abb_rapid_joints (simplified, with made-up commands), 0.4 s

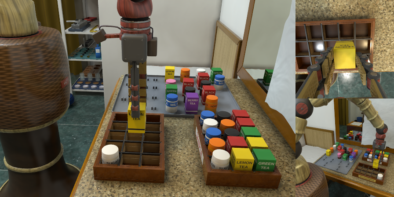R joints 33 26 31 80 1 42 -40, 554 -337 168, 1 1 -100, 10 -100 -1, 41. Torso joints 266. Base. Camera 658 -889 459, -12 89 -44, 99 15 2
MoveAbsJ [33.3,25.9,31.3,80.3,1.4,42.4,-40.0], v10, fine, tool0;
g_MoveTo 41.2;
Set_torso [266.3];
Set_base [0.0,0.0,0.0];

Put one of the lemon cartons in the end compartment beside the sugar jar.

MoveAbsJ [37.4,30.0,29.9,75.9,0.8,43.7,-43.6], v150, fine, tool0;
g_MoveTo 39.7;
Set_base [-0.1,0.1,0.0];
